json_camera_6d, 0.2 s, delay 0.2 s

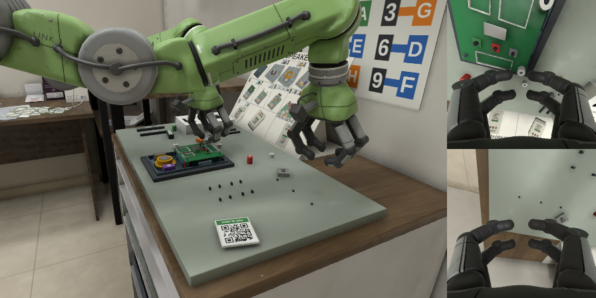R 189 18 561, 13 86 48, -67 -28 69, 21, tips 18 -18 131, 18 18 131, -18 18 131, -18 -18 130. L -31 -29 805, 15 87 46, -66 -26 71, 22, tips 18 16 130, 18 -21 131, -18 -17 131, -18 16 131. Base. Camera 1184, 1 -93 -36
{"right": {"position": [0.189, 0.018, 0.561], "rotation": [-0.732, 0.416, -0.539, -0.668, -0.282, 0.689], "gripper": 0.021, "thumb": [0.018, -0.018, 0.131], "index": [0.018, 0.018, 0.131], "middle": [-0.018, 0.018, 0.131], "ring": [-0.018, -0.018, 0.130]}, "left": {"position": [-0.031, -0.029, 0.805], "rotation": [-0.738, 0.410, -0.536, -0.658, -0.262, 0.706], "gripper": 0.022, "thumb": [0.018, 0.016, 0.130], "index": [0.018, -0.021, 0.131], "middle": [-0.018, -0.017, 0.131], "ring": [-0.018, 0.016, 0.131]}, "base": [0.000, 0.000, 0.000]}

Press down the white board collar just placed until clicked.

{"right": {"position": [0.189, 0.019, 0.560], "rotation": [-0.732, 0.417, -0.539, -0.668, -0.282, 0.689], "gripper": 0.021, "thumb": [0.018, -0.018, 0.131], "index": [0.018, 0.019, 0.131], "middle": [-0.018, 0.018, 0.131], "ring": [-0.018, -0.018, 0.130]}, "left": {"position": [-0.030, -0.036, 0.801], "rotation": [-0.737, 0.409, -0.537, -0.659, -0.263, 0.704], "gripper": 0.012, "thumb": [0.018, 0.011, 0.130], "index": [0.018, -0.017, 0.131], "middle": [-0.018, -0.012, 0.131], "ring": [-0.018, 0.011, 0.131]}, "base": [0.000, 0.000, 0.000]}
